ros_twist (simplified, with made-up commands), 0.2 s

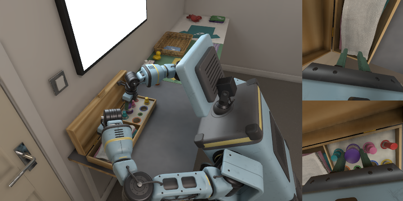R 684 -118 77, 20 1 -98, 1 -100 -1, 41. L 625 208 116, 25 0 -97, -97 -1 -25, 31. Base. Camera 205 697 899, 28 -71 -64, -93 -36 -2

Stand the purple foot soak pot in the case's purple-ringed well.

right_twist: {linear: {x: -0.003, y: 0.001, z: -0.011}, angular: {x: 0.00, y: 0.00, z: 0.00}}
right_gripper: {position: 0.038}
left_twist: {linear: {x: 0.000, y: 0.000, z: 0.000}, angular: {x: 0.00, y: 0.00, z: 0.00}}
left_gripper: {position: 0.031}
cmd_vel: {linear: {x: 0.000, y: 0.000}, angular: {z: 0.00}}
